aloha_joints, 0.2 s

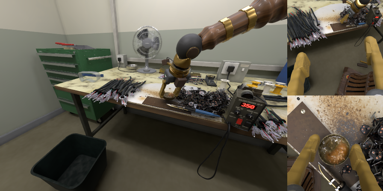R joints 107 54 51 112 63 56 81, 500 -303 809, 39 -8 -92, -21 -98 0, 55. L joints 159 49 20 123 13 -27 116, 430 142 1073, 28 -83 -49, -80 -48 35, 100. Torso joints 331. Camera 172 -36 1004, 82 -35 -45, -39 -92 1
[2.768, 0.864, 0.348, 2.141, 0.230, -0.475, 2.023, 1.00, 1.871, 0.945, 0.887, 1.963, 1.094, 0.973, 1.413, 0.55, 0.331]

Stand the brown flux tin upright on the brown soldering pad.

[2.766, 0.865, 0.348, 2.139, 0.230, -0.476, 2.022, 1.00, 1.852, 0.882, 0.903, 1.930, 1.106, 0.975, 1.443, 0.46, 0.331]
